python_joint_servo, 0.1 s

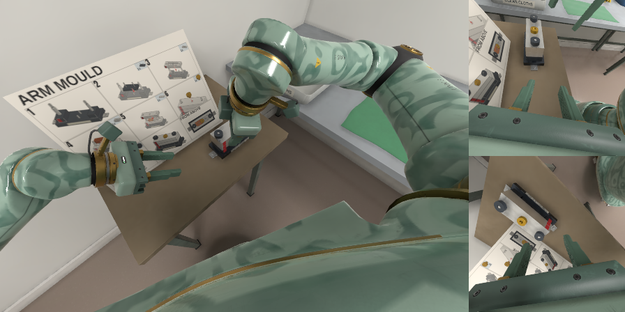R joints 87 40 -70 136 -152 122 152, 421 -115 165, 32 12 -94, -92 26 -28, 60. L joints 47 48 -49 130 -121 67 -38, 408 53 115, 11 -79 -60, -99 -14 0, 45. Torso joints 244. Base. Camera 170 -24 482, 48 -18 -86, -36 -93 0
right.servo_j([1.520, 0.695, -1.226, 2.375, -2.658, 2.133, 2.654])
right.gripper.move(0.060)
left.servo_j([0.826, 0.834, -0.851, 2.265, -2.110, 1.161, -0.668])
left.gripper.move(0.045)
torso.move(0.244)
base.move(0.000, 0.000, 0.000)

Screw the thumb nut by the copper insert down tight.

finish()
